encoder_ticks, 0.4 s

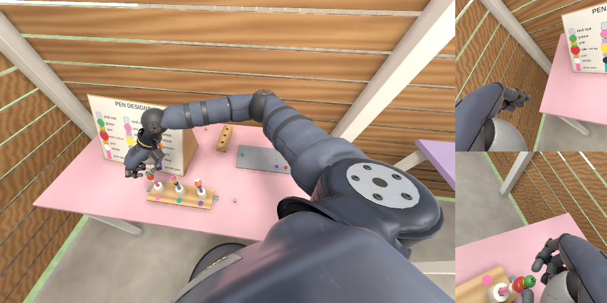R joints 77 24 -87 94 86 -54 -13, 499 41 145, -1 -2 -100, 17 98 -3, 14, tips 18 27 107, 17 67 108, 6 43 73, -10 40 64, -21 39 58. L joints 102 76 -60 116 87 -98 38, 445 354 442, 0 0 -100, -100 0 0, 96, tips 15 12 123, 21 -106 124, 4 -106 125, -13 -107 122, -28 -104 102. Torso joints 720. Base. Head -34 52. Camera 113 -42 624, 51 -35 -79, -56 -83 0
2927,2327,1062,3121,3028,1433,1900,14,18,27,107,17,67,108,6,43,73,-10,40,64,-21,39,58,3211,2914,1367,3363,3043,934,2479,96,15,12,123,21,-106,124,4,-106,125,-13,-107,122,-28,-104,102,720,0,0,2048,1660,2637

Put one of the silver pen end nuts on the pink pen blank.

2952,2336,1081,3137,3044,1406,1916,14,18,27,107,17,68,107,6,43,74,-10,41,65,-21,39,59,3212,2914,1367,3364,3043,933,2479,96,15,12,123,21,-106,124,4,-106,125,-13,-107,122,-28,-104,102,720,0,0,2048,1660,2637
